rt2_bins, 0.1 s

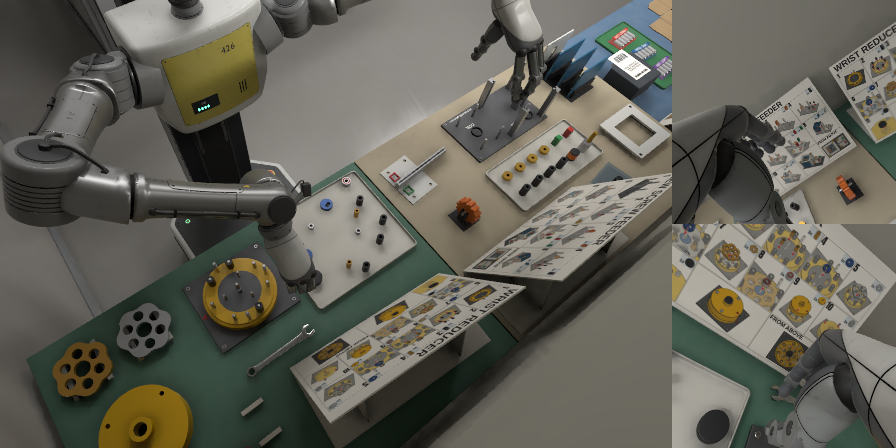R 616 -102 115, 0 0 -100, 99 -14 -1, 16, tips 15 28 134, 16 73 136, 7 47 80, -11 44 71. L 591 382 405, 0 0 -100, -100 0 0, 104, tips 9 10 133, 25 -112 135, 7 -113 135, -11 -113 131. Base. Camera 915 -279 1025, -35 31 -88, 60 80 4

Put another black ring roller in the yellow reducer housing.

0 130 138 128 128 128 114 216 128 128 128 128 128 128 128 128 128 128 128 128 128 128 128 128 128 128 0 128 128 128 128 128 128 128 128 128 128 128 128 128 128 128
